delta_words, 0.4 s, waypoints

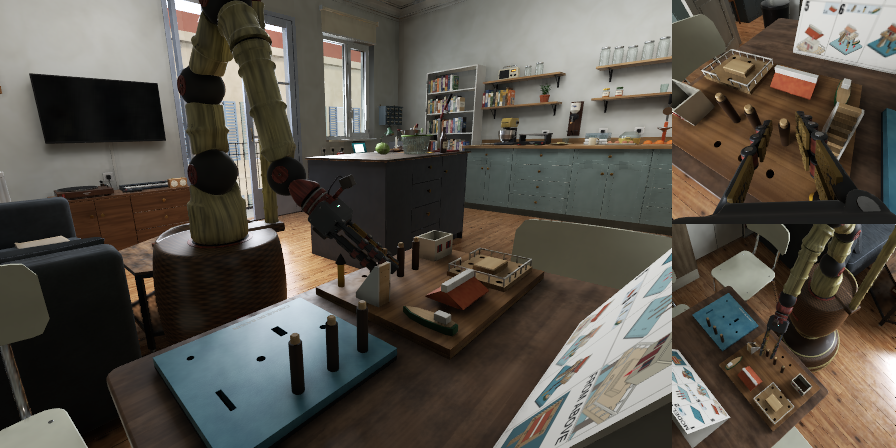R 95 251 649, 73 63 -26, -34 0 -94, 38. Camera 1062, -1 25 97, 100 3 0

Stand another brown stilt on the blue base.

R right 1 down 1 close 29
